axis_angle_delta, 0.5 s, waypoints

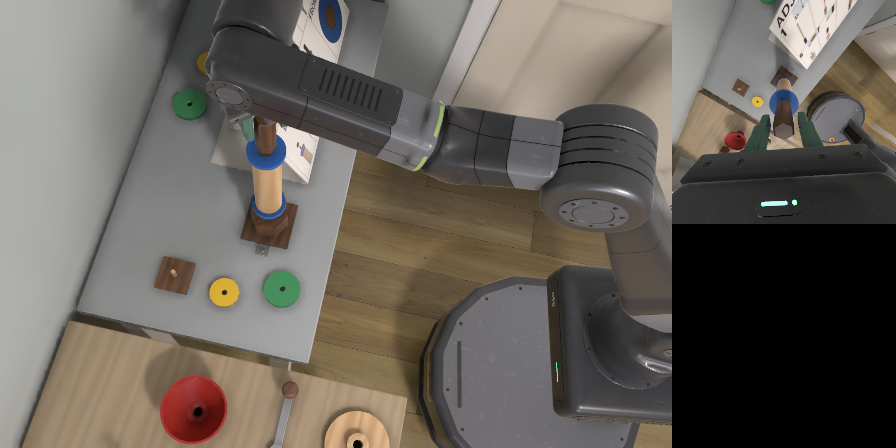R 696 -188 377, 0 0 -100, -85 -53 0, 39. Camera 634 228 1132, -5 -35 -94, -99 -7 8

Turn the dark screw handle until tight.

position: 0.0 0.0 0.0; rotation: 0.01 0.03 -1.00 0.9; gripper: 0.0
